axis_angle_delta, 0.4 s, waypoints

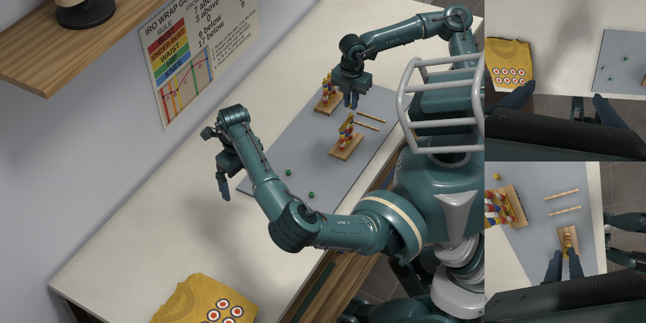R 428 -159 964, 1 -1 -100, -99 -15 0, 13. L 390 342 1087, 0 0 -100, 0 -100 0, 110. Base. Camera -439 1055 2289, 52 -46 -72, -73 -68 -10

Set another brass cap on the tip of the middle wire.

right position: -1.1 3.4 0.0; rotation: 0.47 0.25 -0.85 0.2; gripper: 0.0
left position: 0.0 0.0 0.0; rotation: -0.93 -0.34 -0.12 0.1
base: 0.0 0.0 0.0
